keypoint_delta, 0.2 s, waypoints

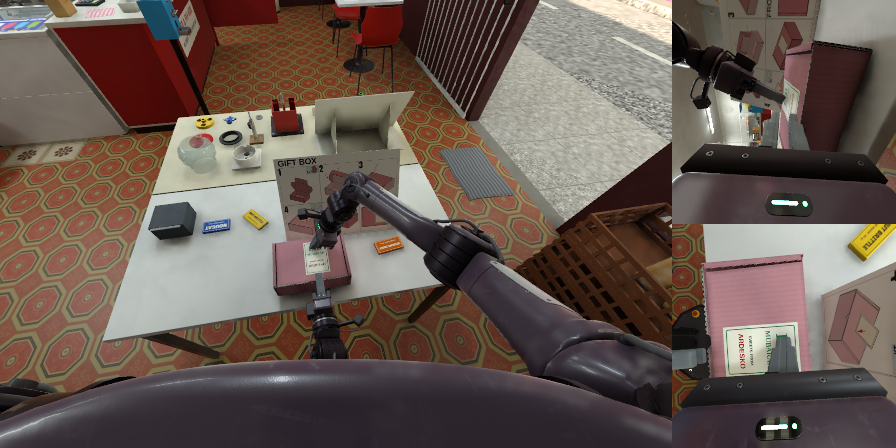R -73 700 403, -42 91 -5, -16 -2 99, 0. L -49 690 283, -16 18 97, 3 98 -17, 13. Base. Head 0 55. Camera 795, 0 82 57, 100 0 0

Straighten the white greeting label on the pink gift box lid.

R500502500501500496500500505 L504502480500503499500503500 B500500500 E500500
